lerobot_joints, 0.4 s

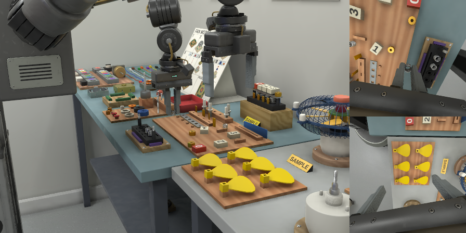R joints 134 47 -130 120 -71 22 -131, 450 -350 1074, 0 1 -100, 95 31 0, 110. L joints 104 -6 -110 105 -66 8 -66, 414 -24 941, 0 0 -100, -100 -7 0, 16. Torso joints 748. Base. Camera 69 -1175 1274, 28 92 -28, 95 -30 -3
{"right_j1.pos": 134.1, "right_j2.pos": 46.6, "right_j3.pos": -129.9, "right_j4.pos": 119.9, "right_j5.pos": -70.7, "right_j6.pos": 22.3, "right_j7.pos": -131.3, "right_grip.pos": 100, "left_j1.pos": 104.4, "left_j2.pos": -5.8, "left_j3.pos": -109.8, "left_j4.pos": 105.2, "left_j5.pos": -66.2, "left_j6.pos": 8.3, "left_j7.pos": -65.9, "left_grip.pos": 14, "t1.pos": 748.0, "forward.pos": 0.0, "left.pos": 0.0, "turn_left.pos": 0.0}

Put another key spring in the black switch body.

{"right_j1.pos": 134.1, "right_j2.pos": 46.6, "right_j3.pos": -130.0, "right_j4.pos": 119.8, "right_j5.pos": -70.7, "right_j6.pos": 22.3, "right_j7.pos": -131.4, "right_grip.pos": 100, "left_j1.pos": 101.3, "left_j2.pos": -6.3, "left_j3.pos": -108.9, "left_j4.pos": 121.4, "left_j5.pos": -67.2, "left_j6.pos": -0.1, "left_j7.pos": -50.4, "left_grip.pos": 0, "t1.pos": 748.0, "forward.pos": 0.0, "left.pos": 0.0, "turn_left.pos": 0.0}
